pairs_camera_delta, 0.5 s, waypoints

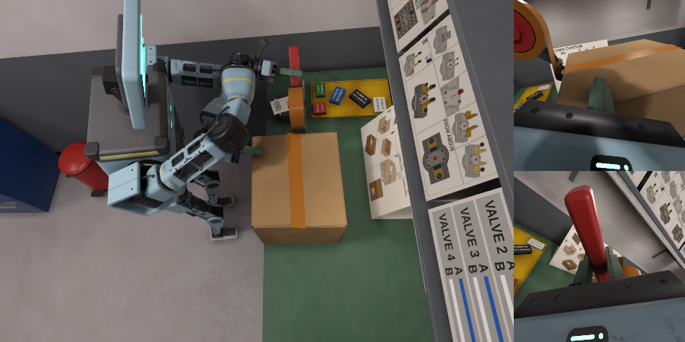R 142 -333 1102, 98 18 -9, -13 22 -97, 22. L 11 -68 1145, 97 18 -12, -19 98 -2, 0. Base. Camera 2171, -13 -40 -91

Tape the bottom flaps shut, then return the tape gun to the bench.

R: position x=+4 y=+15 z=+28 rotation rx=-1.3 ry=+0.1 rz=+0.2 grip=-22 | L: position x=+1 y=+1 z=+4 rotation rx=+0.5 ry=-0.5 rz=+0.1
